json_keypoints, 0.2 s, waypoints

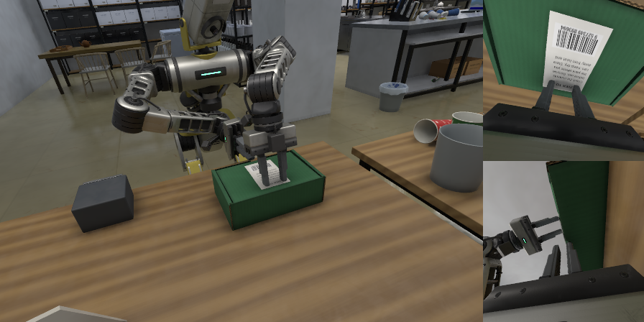R 473 -2 88, 99 14 -9, -10 0 -100, 13. L 619 3 93, 22 0 -98, 0 100 0, 35. Base. Camera 1077 -221 448, -82 26 -51, 35 94 -8
{"right": {"points": [354.5, -18.7, 99.5, 474.3, -1.6, 104.6, 471.2, -1.6, 71.8]}, "left": {"points": [592.9, 3.4, 210.2, 619.4, 30.7, 93.2, 619.3, -24.3, 93.2]}, "base": [0.0, 0.0, 0.000]}

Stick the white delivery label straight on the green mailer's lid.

{"right": {"points": [361.2, -15.3, 97.0, 480.9, 1.7, 90.4, 474.6, 1.8, 58.0]}, "left": {"points": [591.0, 3.9, 205.7, 615.4, 31.2, 88.2, 615.3, -23.9, 88.3]}, "base": [0.1, 0.0, 0.000]}
